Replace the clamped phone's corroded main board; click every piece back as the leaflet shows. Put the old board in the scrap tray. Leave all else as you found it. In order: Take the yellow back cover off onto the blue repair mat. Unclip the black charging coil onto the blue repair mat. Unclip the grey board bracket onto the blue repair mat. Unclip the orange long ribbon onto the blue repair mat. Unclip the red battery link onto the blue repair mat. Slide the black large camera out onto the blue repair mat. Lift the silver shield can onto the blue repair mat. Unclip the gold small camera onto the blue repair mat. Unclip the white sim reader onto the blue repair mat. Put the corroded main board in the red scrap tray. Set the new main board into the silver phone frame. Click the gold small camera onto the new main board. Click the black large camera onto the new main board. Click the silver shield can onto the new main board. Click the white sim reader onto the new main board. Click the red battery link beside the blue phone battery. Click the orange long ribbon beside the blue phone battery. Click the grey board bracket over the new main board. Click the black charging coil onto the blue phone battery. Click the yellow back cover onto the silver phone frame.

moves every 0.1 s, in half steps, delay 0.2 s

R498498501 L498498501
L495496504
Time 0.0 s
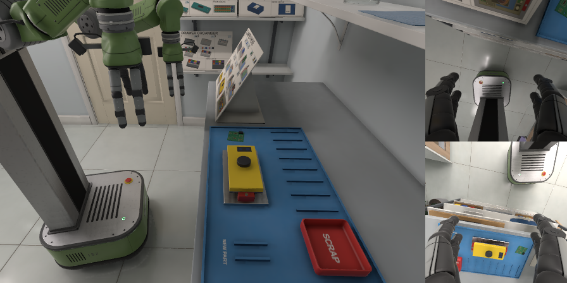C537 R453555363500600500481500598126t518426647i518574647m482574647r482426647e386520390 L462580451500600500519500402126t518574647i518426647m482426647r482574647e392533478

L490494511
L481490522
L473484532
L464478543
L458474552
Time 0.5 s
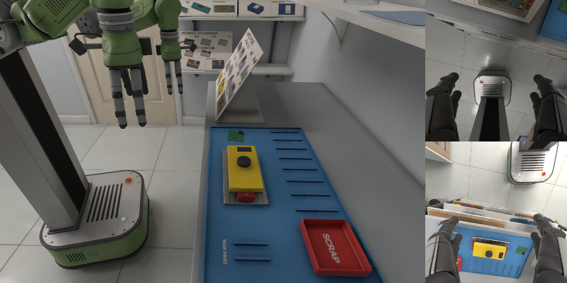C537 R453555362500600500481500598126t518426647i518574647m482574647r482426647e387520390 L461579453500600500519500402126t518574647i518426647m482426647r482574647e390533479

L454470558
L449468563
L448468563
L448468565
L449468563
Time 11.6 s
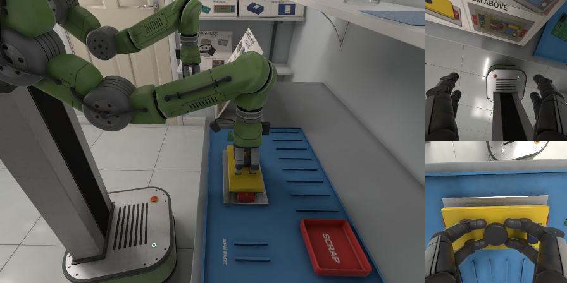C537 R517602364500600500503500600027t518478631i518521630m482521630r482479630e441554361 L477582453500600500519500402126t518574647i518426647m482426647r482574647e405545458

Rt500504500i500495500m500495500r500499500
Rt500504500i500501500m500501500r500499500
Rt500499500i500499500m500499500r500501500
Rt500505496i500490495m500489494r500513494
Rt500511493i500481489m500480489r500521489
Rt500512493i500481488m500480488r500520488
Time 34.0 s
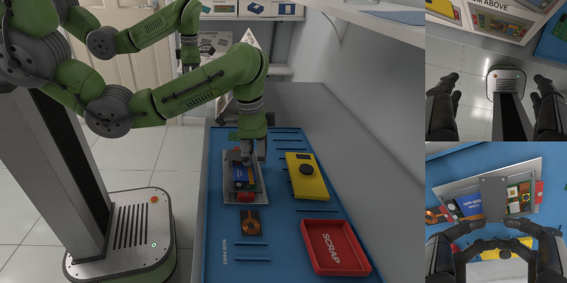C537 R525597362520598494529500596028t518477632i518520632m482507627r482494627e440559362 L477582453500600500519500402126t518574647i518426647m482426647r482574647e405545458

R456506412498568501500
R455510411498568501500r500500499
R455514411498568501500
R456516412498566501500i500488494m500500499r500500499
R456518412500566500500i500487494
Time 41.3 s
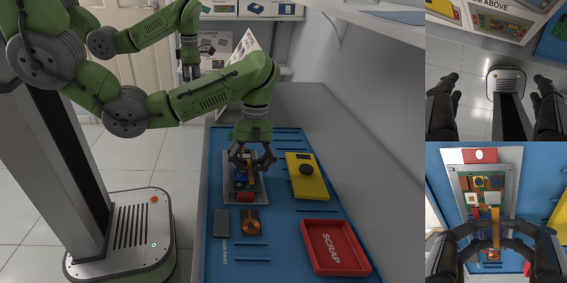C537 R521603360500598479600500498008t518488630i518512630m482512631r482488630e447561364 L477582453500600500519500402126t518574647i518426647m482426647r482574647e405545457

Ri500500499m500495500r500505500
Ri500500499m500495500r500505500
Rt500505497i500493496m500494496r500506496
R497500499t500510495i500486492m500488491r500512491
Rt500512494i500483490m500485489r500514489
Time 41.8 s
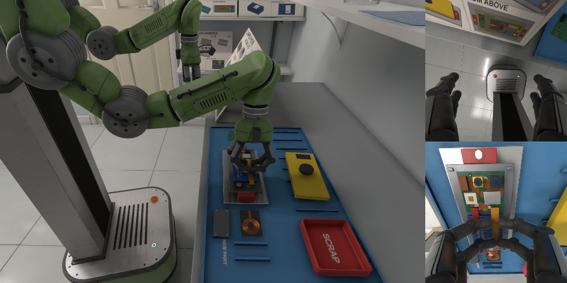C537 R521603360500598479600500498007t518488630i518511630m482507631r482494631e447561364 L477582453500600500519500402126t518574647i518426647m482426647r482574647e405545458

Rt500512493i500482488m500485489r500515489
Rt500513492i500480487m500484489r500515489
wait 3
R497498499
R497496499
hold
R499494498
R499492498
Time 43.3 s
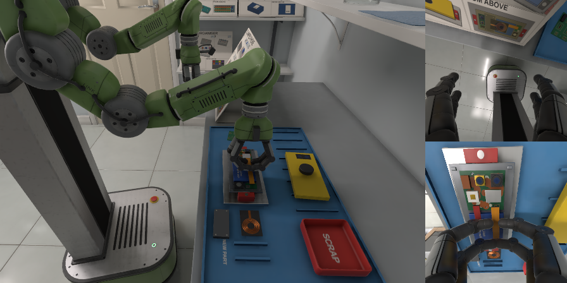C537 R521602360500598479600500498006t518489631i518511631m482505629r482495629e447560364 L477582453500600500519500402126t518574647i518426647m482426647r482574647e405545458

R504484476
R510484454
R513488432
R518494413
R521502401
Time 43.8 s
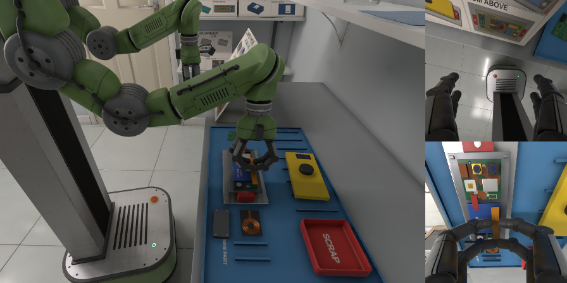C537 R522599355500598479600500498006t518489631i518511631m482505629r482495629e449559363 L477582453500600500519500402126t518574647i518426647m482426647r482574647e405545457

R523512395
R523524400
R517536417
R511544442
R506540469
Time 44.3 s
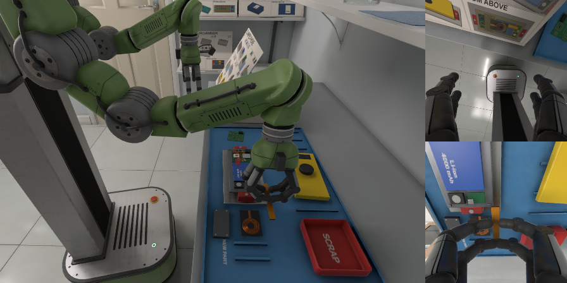C537 R528601331499598479600501498006t518489631i518511631m482505629r482495629e455558355 L477582453500600500519500402126t518574647i518426647m482426647r482574647e405545458

R502534486
R498522496
R498514501
R499506503
R499504503
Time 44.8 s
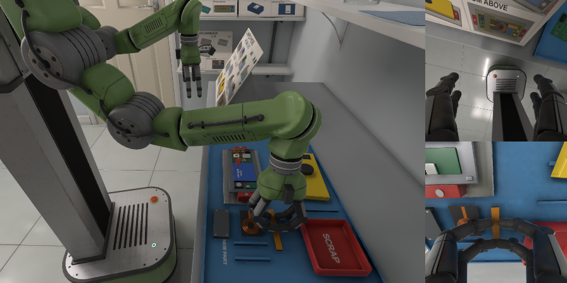C537 R530610322499598479600501498006t518489631i518511631m482505629r482495629e456559352 L477582453500600500519500402126t518574647i518426647m482426647r482574647e404545458

hold
R498500501
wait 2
Rt500507496i500489494m500492495r500508495
Rt501500500i500499500m500499500r500501500
Rt500499500i500501500m500501500r500499500
Rt500498500i500502500m500501500r500498500
Rt500497500i500503500m500502499r500498499
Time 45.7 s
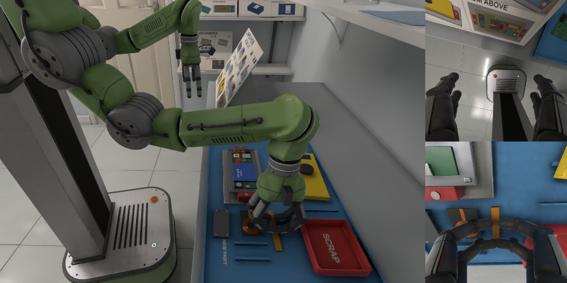C537 R530611322500598479600500498006t518489631i518511631m482506629r482495629e456560352 L477582453500600500519500402126t518574647i518426647m482426647r482574647e405545458

Rt500494500i500506500m500508500r500492500
Rt500497500i500504500r500492501
Rm500507501
hold
hold
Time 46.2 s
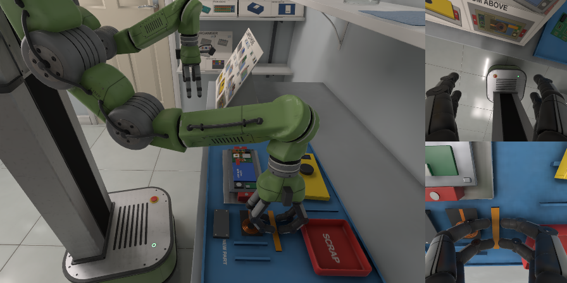C537 R530612322500598479600500498015t519484631i518515631m482511629r482489629e456560353 L477582453500600500519500402126t518574647i518426647m482426647r482574647e405545458

hold
hold
R498492501
R496484502
R493474510
R490470522
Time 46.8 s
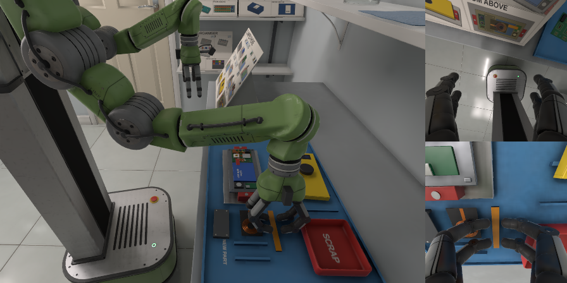C537 R530611322500598479600500498016t519484631i518516631m482516630r482485630e456560353 L477582453500600500519500402126t518574647i518426647m482426647r482574647e405545458

R484468542
R476468559
R470470575
R465472584
R463476589
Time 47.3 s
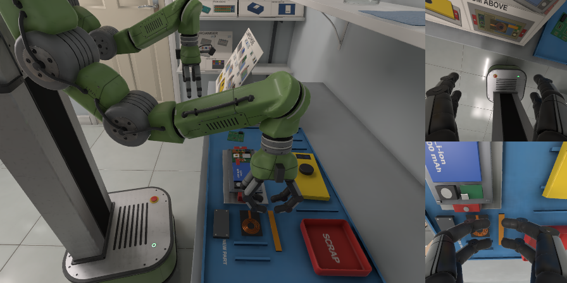C537 R527603332500598479600499498016t519484631i518516631m482516630r482485630e453560355 L477582453500600500519500402126t518574647i518426647m482426647r482574647e405545458

R464478591
R466484590
R468488585
R471496572
R475502557
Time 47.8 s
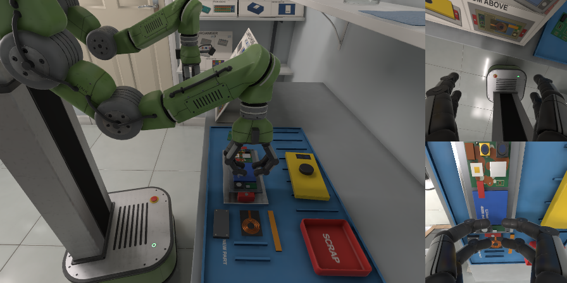C537 R518598354500598478600499498016t519484631i518516631m482516630r482485630e445560362 L477582453500600500519500402126t518574647i518426647m482426647r482574647e405545458

R482508539
R490510522
Re491486500
R499502503
hold
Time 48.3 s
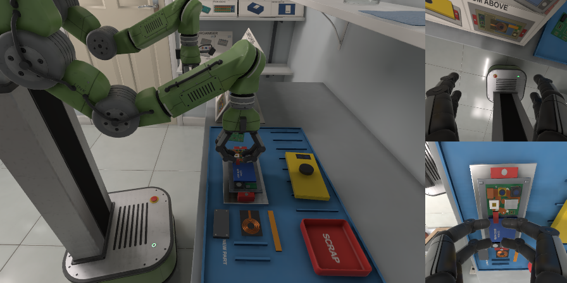C537 R514599365500598478600500498016t519484631i518516631m482516630r482485630e442561365 L477582453500600500519500402126t518574647i518426647m482426647r482574647e405545458

Re495490498
hold
hold
R497506499
R497514499
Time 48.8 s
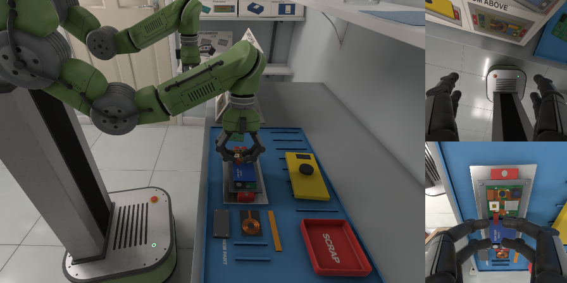C537 R514599365500598479600500498016t519484631i518516631m482516630r482485630e441559365 L477582453500600500519500402126t518574647i518426647m482426647r482574647e405545458

R498516501
R500512500
R498510501
R497508499
hold
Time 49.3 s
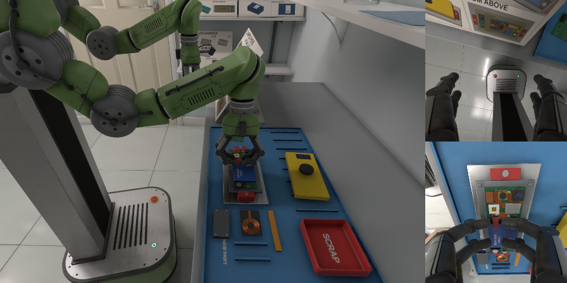C537 R514602365500598479600500498016t519484631i518516631m482516630r482485630e441561365 L477582453500600500519500402126t518574647i518426647m482426647r482574647e405545458

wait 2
Rt500506500i500495500m500496501r500504501
hold
Ri500495500m500495500r500505500
Rt500504500i500494500m500495500r500505500
Rt500503500i500495500m500495500r500505500
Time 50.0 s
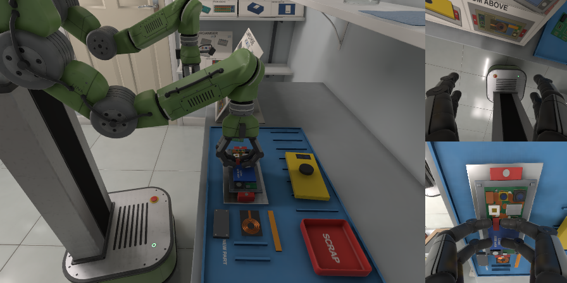C537 R514603365500598479600500498009t519488631i518513631m482513631r482487631e440561364 L477582453500600500519500402126t518574647i518426647m482426647r482574647e405545458

Rt500499500i500494500m500495500r500505500
Ri500499499m500495500r500505500
Rt500504496i500492495m500494496r500506496
Rt500509494i500486490m500489491r500511491
Rt500513492i500481487m500484487r500516487
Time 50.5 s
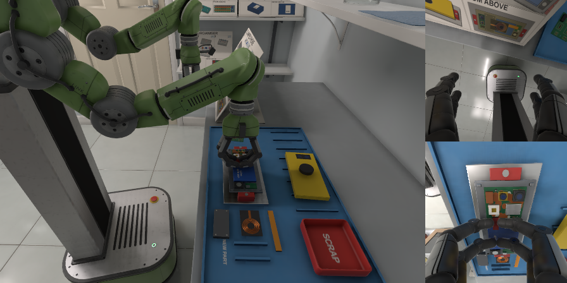C537 R514603365500598479600500498004t519489631i518510632m482507631r482493631e441561364 L477582453500600500519500402126t518574647i518426647m482426647r482574647e405545458

Rm500485489r500515489
Ri500480486m500484489
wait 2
R498498501
hold
R498496501
R498494501
hold
R498492501
R497494499
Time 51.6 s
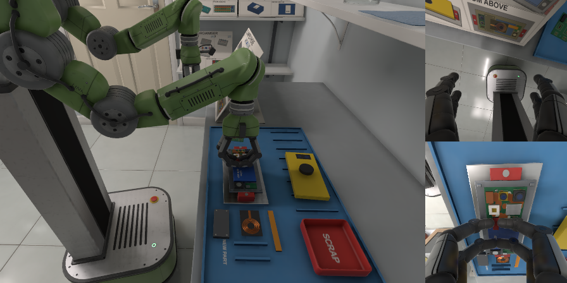C537 R514603365500598479600500498004t519490631i518510632m482506629r482494629e441561364 L477582453500600500519500402126t518574647i518426647m482426647r482574647e405545457

R497492499
R498492501
R499490503
R497488508
R493486519
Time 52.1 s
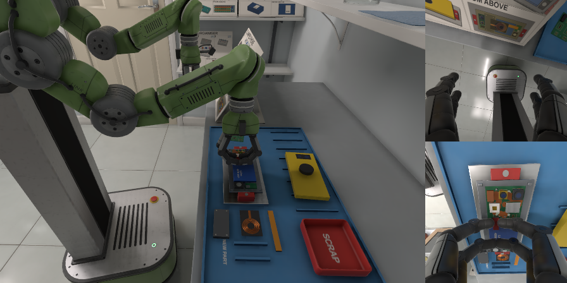C537 R514601365500598479600500498004t519490631i518510632m482506629r482494629e441560365 L477582453500600500519500402126t518574647i518426647m482426647r482574647e405545458

R487492539
R483498554
R478506572
R475512581
R473520587
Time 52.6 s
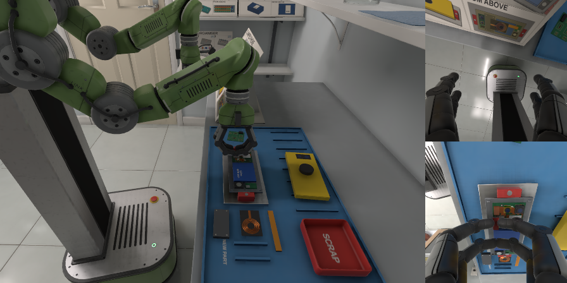C537 R511600374500598478600500498004t519490631i518510632m482506629r482494629e440559366 L477582453500600500519500402126t518574647i518426647m482426647r482574647e405545458

R474526584502502499500
R477530570
R483530554
R489528534
R495524518
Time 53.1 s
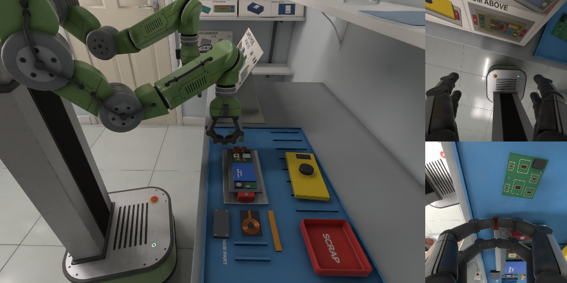C537 R505606394500598478600499497004t519490631i518510632m482506629r482494629e440562371 L477582453500600500519500402126t518574647i518426647m482426647r482574647e405545458

R496518506
R498512501
R497508499
hold
R500500500
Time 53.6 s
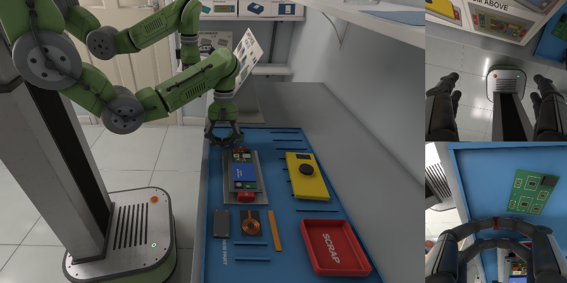C537 R504611398500598479600500497004t519490631i518510632m482506629r482494629e439564372 L477582453500600500519500402126t518574647i518426647m482426647r482574647e405545458

hold
hold
Rt500510493i500484490m500488492r500512492
Rt500503498i500494497m500495498r500504498
Rt500499500i500501500m500501500r500499500
Rt500498500
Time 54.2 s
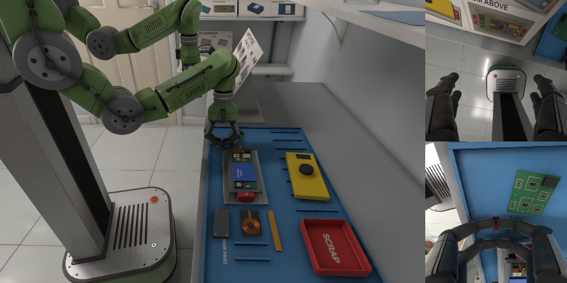C537 R504611398500598479600499497004t519490631i518510632m482506629r482494629e439564372 L477582453500600500519500402126t518574647i518426647m482426647r482574647e405545457

Rt500498500i500503500m500502500r500498500
Rt500497500i500504500m500502500r500498500
Rt500495500i500506500m500507500r500493500
Rt500496499i500504499
Rt500498500m500506501r500494501
Ri500500499
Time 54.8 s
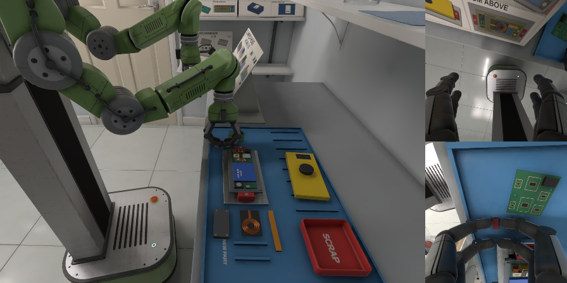C537 R504612398500598479600499497011t519486631i518514632m482509630r482491630e439564372 L477582453500600500519500402126t518574647i518426647m482426647r482574647e405545458

hold
hold
R497492499t500499500i500501500m500502500r500498500
R499486498500498500500
R506480493500486500500
R512480488500470500500
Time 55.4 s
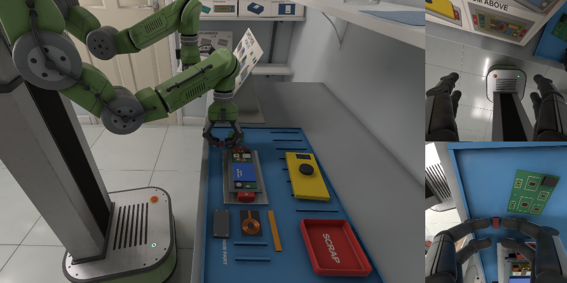C537 R504611398500598479600499497016t519484631i518516631m482516631r482484631e439564372 L477582453500600500519500402126t518574647i518426647m482426647r482574647e405545458

R521476479500450500500
R530476473500434500500
R536474468500422500500
R539474465500414500500
R541474464499410498500
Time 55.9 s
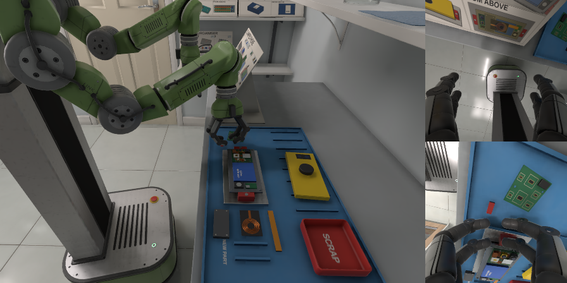C537 R510605393508598481593500536017t519483631i518517631m482517631r482483631e439563371 L477582453500600500519500402126t518574647i518426647m482426647r482574647e405545458

R542478461499410498500
R541480464497412499500
R539480465497418499500
R532486470499428498500
R526490475500442500500
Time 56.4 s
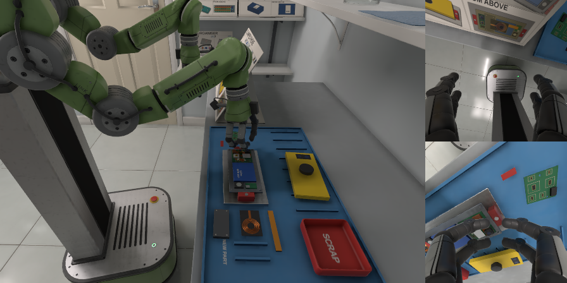C537 R521600385519598491541500591017t519483631i518517631m482517631r482483631e439562367 L477582453500600500519500402126t518574647i518426647m482426647r482574647e405545458

R517496484500460500500
R511500491500476500500
R505502496499488498500
hold
hold
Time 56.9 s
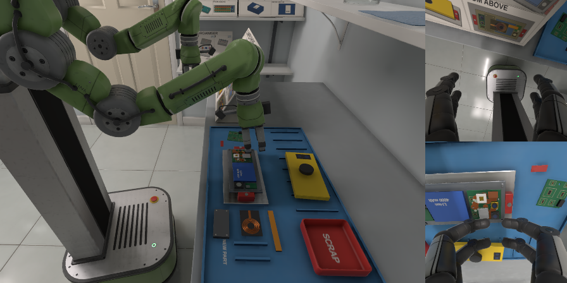C537 R527598380521598499503500600017t519483631i518517631m482517631r482483631e442561365 L477582453500600500519500402126t518574647i518426647m482426647r482574647e405545458

R499506498
R499514498500500500500
R500518500
R500514500
R500510500
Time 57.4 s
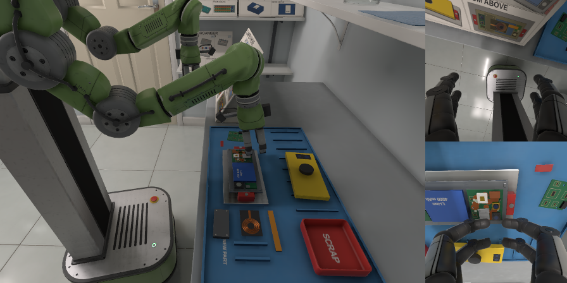C537 R527600380521598499502500600017t519483631i518517631m482517631r482483631e442561365 L477582453500600500519500402126t518574647i518426647m482426647r482574647e405545458

R499506498
R498502501
hold
hold
hold
Rt500506500i500495500m500495500r500505500
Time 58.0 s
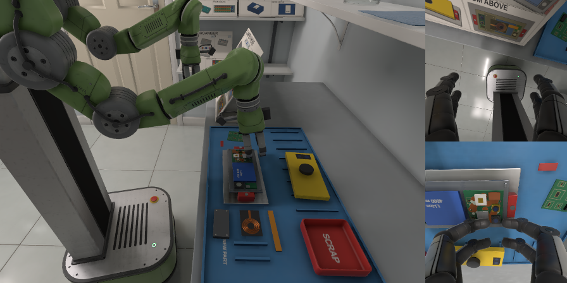C537 R527603380521598499502500600017t519483631i518517631m482517631r482483631e441562365 L477582453500600500519500402126t518574647i518426647m482426647r482574647e405545458

R499500498
Ri500495500m500495500r500505500
Rt500501500i500495500m500495500r500505500
R498500501t500498499i500499499m500495500r500505500
Rm500495500r500505500
Ri500500499m500495500r500505500
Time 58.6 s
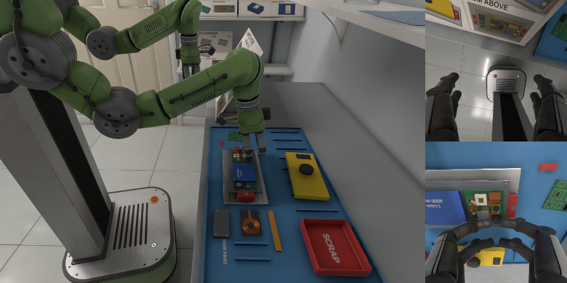C537 R527603380521598499502500600009t519488631i518513632m482511631r482489631e441562365 L477582453500600500519500402126t518574647i518426647m482426647r482574647e405545458

Rt500503499i500496498m500497498r500502498
Rt500507497i500490495m500492495r500507495
Rt500510494i500484490m500487490r500513490
Rt500511493i500482489m500487490r500514490
Ri500481489m500486491r500514491
hold
Rt500511493
hold
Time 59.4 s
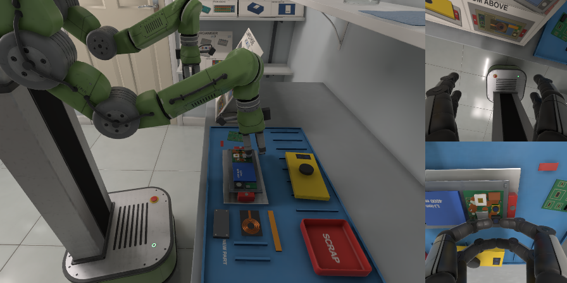C537 R527603380521598499502500600009t519488630i518513631m482506629r482494629e441562365 L477582453500600500519500402126t518574647i518426647m482426647r482574647e405545458

hold
R497498499
hold
R497496499
R497494499
hold
R500496500
R500494500
R498492501
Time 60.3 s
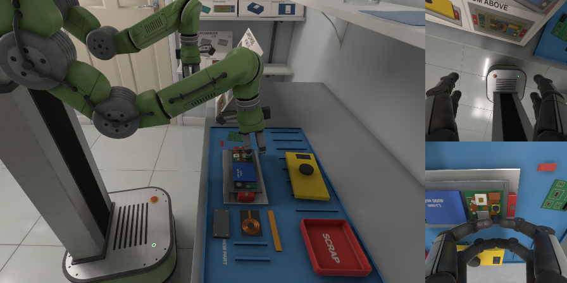C537 R527602380521598499502500600009t519488631i518513632m482506629r482494629e441562365 L477582453500600500519500402126t518574647i518426647m482426647r482574647e405545458

R497490499
R500488500
R511490500
R523494498
R541504499500502500500
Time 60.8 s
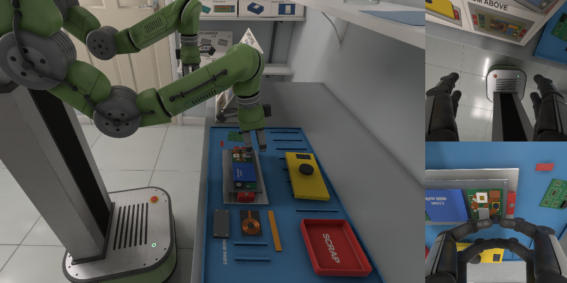C537 R528600380521598499502500600009t519488631i518513632m482506629r482494629e442561365 L477582453500600500519500402126t518574647i518426647m482426647r482574647e405545457

R554514498
R554528498
R543536498
R524536500
R509530500
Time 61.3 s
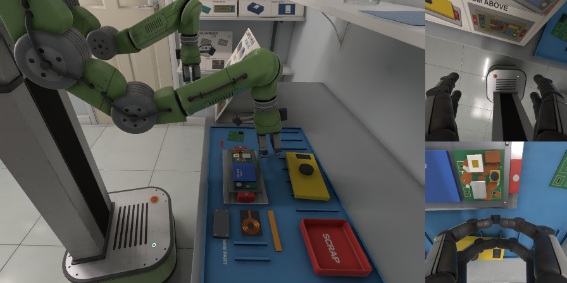C537 R539604379520598499503500600009t519488631i518513632m482506629r482494629e451559366 L477582453500600500519500402126t518574647i518426647m482426647r482574647e405545457

R500522500
R500512500
R498508501
hold
R498502501
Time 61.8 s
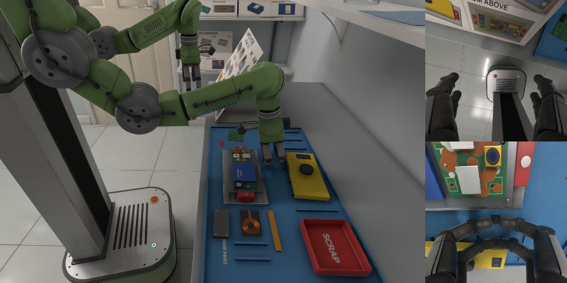C537 R542610379521598499503500600009t519488631i518513632m482506629r482494629e453560366 L477582453500600500519500402126t518574647i518426647m482426647r482574647e404545458

R499500498500502500500
hold
R497498499
R498498501t500509495i500485491m500490493r500511493
Rt500503498i500495497m500496498r500504498
